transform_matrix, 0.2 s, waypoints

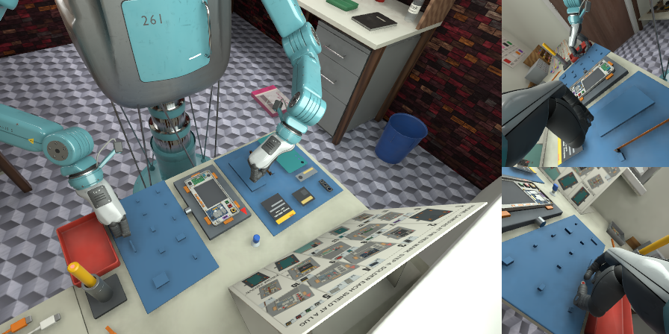R 360 -284 8, 0 0 -100, 100 0 0, 5, tips 18 33 106, 18 61 108, 7 44 74. L 440 65 51, 0 0 -100, -9 100 0, 0, tips 21 -44 80, 17 -47 124, 6 -44 74. Base. Camera 761 -257 641, -47 42 -77, 58 81 9
right matrix: 0.002 1.000 0.001 0.360 1.000 -0.002 0.002 -0.284 0.002 0.001 -1.000 0.008; gripper: 0.005; thumb: 0.018 0.033 0.106; index: 0.018 0.061 0.108; middle: 0.007 0.044 0.074
left matrix: -0.996 -0.091 0.003 0.440 -0.091 0.996 -0.001 0.065 -0.003 -0.001 -1.000 0.051; gripper: 0.000; thumb: 0.021 -0.044 0.080; index: 0.017 -0.047 0.124; middle: 0.006 -0.044 0.074
base: 0.000 0.000 0.000

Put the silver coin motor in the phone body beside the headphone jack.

right matrix: 0.002 1.000 0.002 0.360 1.000 -0.002 0.002 -0.284 0.002 0.002 -1.000 0.008; gripper: 0.000; thumb: 0.018 0.037 0.106; index: 0.019 0.056 0.108
left index: 0.017 -0.047 0.125
